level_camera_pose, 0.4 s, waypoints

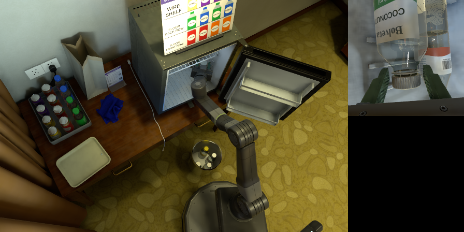R 287 1392 902, 21 34 92, -97 0 22, 51. Base. Camera 2343, 8 92 38, 100 -9 0
R572848476521534592403500522051 B500500500

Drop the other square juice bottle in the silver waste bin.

R572847474521534592403500522033
